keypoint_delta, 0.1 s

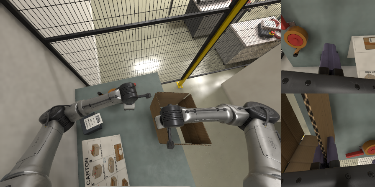R 115 602 75, 0 100 0, -97 0 -23, 3. L -63 647 184, -6 100 -2, 3 -1 -100, 0. Base. Head 0 69. Camera 1757, 0 93 36, 100 0 0

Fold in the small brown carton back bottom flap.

R480520496496499498505499500 L500500500500500500500500500 B500500500
